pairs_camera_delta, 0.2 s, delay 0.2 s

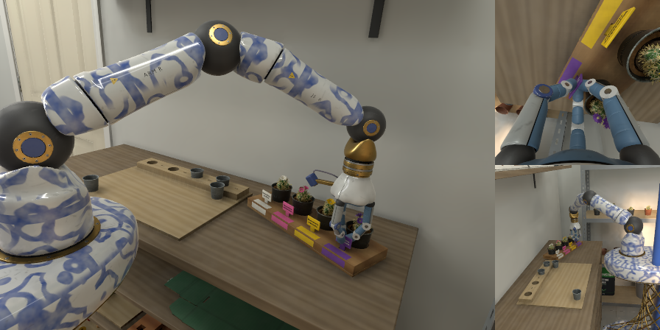R 216 159 710, -8 95 30, 80 -12 59, 0, tips 0 -9 147, 5 4 146, -6 5 146. Base. Camera 435, 5 -94 -33

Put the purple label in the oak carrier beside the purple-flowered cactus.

position x=+0 y=+2 z=+1 rotation rx=+0.0 ry=+0.0 rz=-0.1 grip=+2 thumb thumb_x=+0 thumb_y=-1 thumb_z=+0 index index_x=+1 index_y=+1 index_z=+0 middle middle_x=-1 middle_y=+1 middle_z=+0 | base forward=+0 left=+0 turn_left=+0.0
